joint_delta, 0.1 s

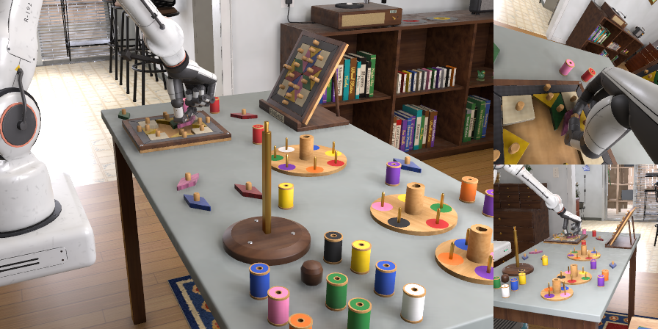R joints -37 20 113 33 10 -44, 532 413 784, 4 4 -100, 71 71 5, 0, tips 25 49 154, 26 77 156, 9 64 89, -14 61 79, -31 59 72. Torso joints 382. Base. Camera 75 -1003 1246, 38 85 -37, 91 -41 -1

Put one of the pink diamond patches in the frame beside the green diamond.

R495500501411488614501t501506498i501495498m500500500r500500500l501500500 B500500500
